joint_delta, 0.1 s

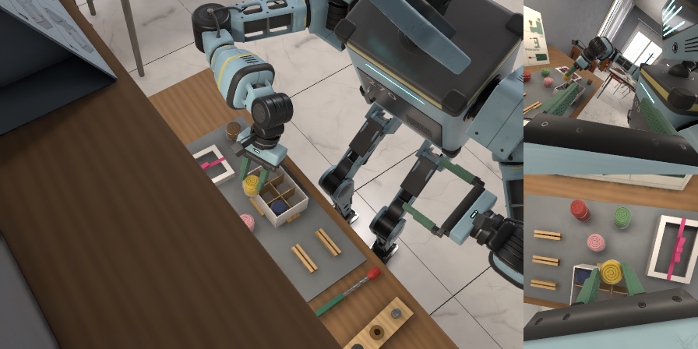R joints 117 36 -85 115 -109 86 67, 516 -118 125, 33 6 -94, 19 -98 0, 39. L joints 47 40 18 128 -50 82 -12, 353 220 310, -1 -100 -7, -94 -1 34, 110. Torso joints 379. Camera 1011 357 1232, -40 -36 -84, -70 71 3

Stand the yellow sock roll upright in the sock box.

R503477491538497514560462 L499499500500499500499500
